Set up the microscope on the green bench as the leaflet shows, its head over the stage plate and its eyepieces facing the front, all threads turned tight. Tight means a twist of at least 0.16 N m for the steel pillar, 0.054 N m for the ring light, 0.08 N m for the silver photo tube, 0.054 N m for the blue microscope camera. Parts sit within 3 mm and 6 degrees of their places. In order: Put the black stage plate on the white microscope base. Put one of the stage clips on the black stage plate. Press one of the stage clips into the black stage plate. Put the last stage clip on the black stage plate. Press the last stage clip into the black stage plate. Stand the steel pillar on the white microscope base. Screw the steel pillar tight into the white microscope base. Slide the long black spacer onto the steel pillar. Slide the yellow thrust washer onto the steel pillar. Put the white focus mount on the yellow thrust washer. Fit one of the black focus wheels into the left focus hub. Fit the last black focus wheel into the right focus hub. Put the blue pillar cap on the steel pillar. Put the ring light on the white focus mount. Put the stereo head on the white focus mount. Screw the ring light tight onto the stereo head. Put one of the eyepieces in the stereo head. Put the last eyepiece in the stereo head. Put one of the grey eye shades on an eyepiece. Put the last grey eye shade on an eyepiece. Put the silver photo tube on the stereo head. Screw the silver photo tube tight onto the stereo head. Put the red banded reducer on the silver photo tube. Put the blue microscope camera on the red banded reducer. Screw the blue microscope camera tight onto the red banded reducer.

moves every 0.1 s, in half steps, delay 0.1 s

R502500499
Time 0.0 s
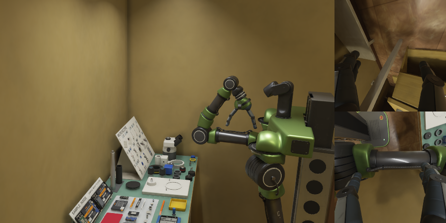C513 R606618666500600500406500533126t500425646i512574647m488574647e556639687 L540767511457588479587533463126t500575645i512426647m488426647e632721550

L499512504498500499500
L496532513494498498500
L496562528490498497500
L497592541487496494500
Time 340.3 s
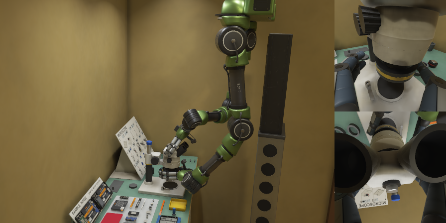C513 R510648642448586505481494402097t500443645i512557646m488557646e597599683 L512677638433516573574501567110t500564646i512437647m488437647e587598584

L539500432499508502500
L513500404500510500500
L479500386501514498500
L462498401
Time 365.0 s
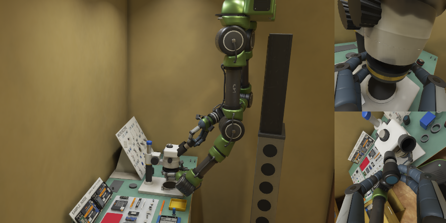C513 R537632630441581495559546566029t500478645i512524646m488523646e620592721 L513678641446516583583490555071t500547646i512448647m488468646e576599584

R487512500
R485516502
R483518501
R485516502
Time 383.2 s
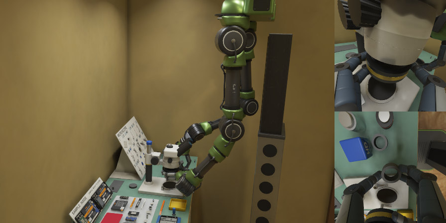C513 R530681669490599504598510485032t500476644i512525646m488525646e625596700 L513678641446516583583490555071t500546646i512448647m488468646e576599584

R614414446522442533500
R601420438527442531500
R589422432527444529500
R572412423530444527500
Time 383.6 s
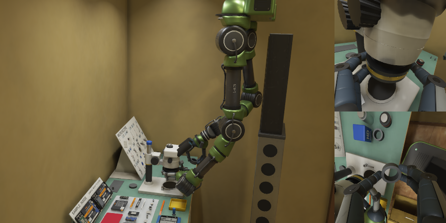C513 R547666659470595511594528521032t500476644i512525646m488525646e627590723 L513678641446516583582490556071t500546646i512448647m488468646e576599584

R558400415530442527500
R536388411532444526500
R516382411532446526500
R492380412530450525500
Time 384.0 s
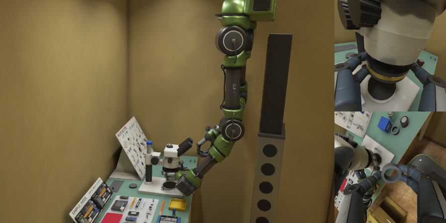C513 R553646643449585515574534558032t500476644i512525646m488525646e612590729 L513678641446516583582490556071t500546646i512448647m488468646e576599584

R472382417530454527500
R453398424527462529500
R444420436523468528500
R443460459515480521500t500524491i500478493
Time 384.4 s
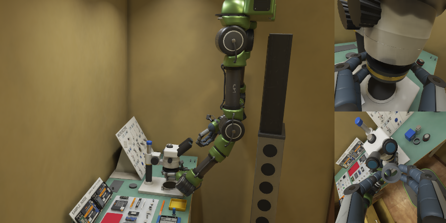C513 R545629631433573514553533578032t500476644i512525646m488525646e610593722 L513678641446516583583490556071t500546646i512448647m488468646e576599584

R456494481509488511500
R472510496
hold
hold
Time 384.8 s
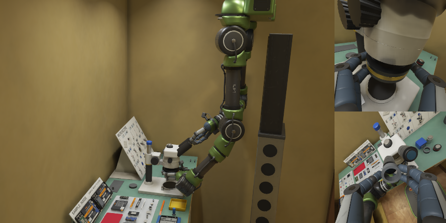C513 R540630630431571514550533580032t500476644i512525646m488525646e612594718 L513678641446516583583490556071t500546646i512448647m488468646e576599584

hold
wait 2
R501502498499500502500t500528488i500475490m500475490
R497506497499500504500t500532485i500471488m500472488
R497506497t500533484i500470488m500471488
